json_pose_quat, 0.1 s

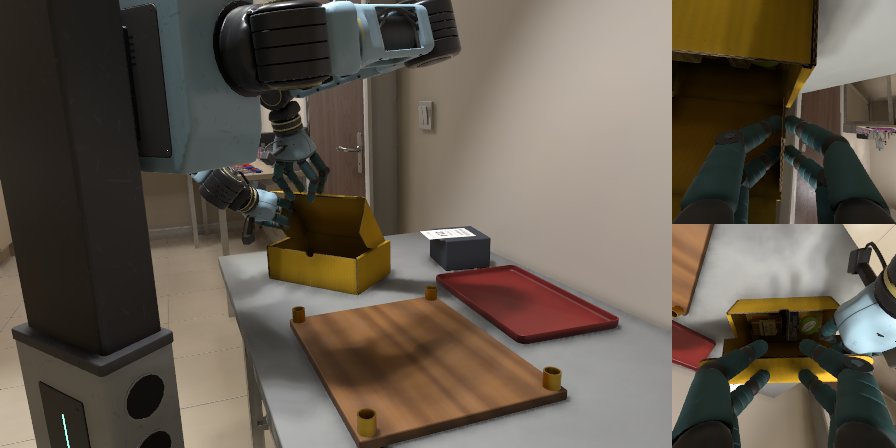R 389 -5 216, 32 0 -95, 0 100 0, 32, tips 18 -24 131, 19 24 131, -19 24 131, -19 -24 131. L 442 102 137, 88 4 -47, -8 99 -7, 0, tips 19 7 131, 19 -8 131, -19 -9 131, -19 6 131. Base. Camera -457 -640 401, 81 54 -24, 54 -84 -4
{"right": {"position": [0.389, -0.005, 0.216], "rotation": [0.161, 0.001, 0.987, 0.000], "gripper": 0.032, "thumb": [0.018, -0.024, 0.131], "index": [0.019, 0.024, 0.131], "middle": [-0.019, 0.024, 0.131], "ring": [-0.019, -0.024, 0.131]}, "left": {"position": [0.442, 0.102, 0.137], "rotation": [0.513, -0.052, 0.857, -0.010], "gripper": 0.000, "thumb": [0.019, 0.007, 0.131], "index": [0.019, -0.008, 0.131], "middle": [-0.019, -0.009, 0.131], "ring": [-0.019, 0.006, 0.131]}, "base": [0.000, 0.000, 0.000]}

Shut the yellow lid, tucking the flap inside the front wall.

{"right": {"thumb": [0.018, -0.025, 0.131], "ring": [-0.019, -0.025, 0.131]}, "left": {"position": [0.443, 0.102, 0.137], "rotation": [0.515, -0.052, 0.856, -0.010], "gripper": 0.005, "thumb": [0.019, 0.011, 0.131], "index": [0.019, -0.012, 0.131], "middle": [-0.019, -0.013, 0.131], "ring": [-0.019, 0.010, 0.131]}}
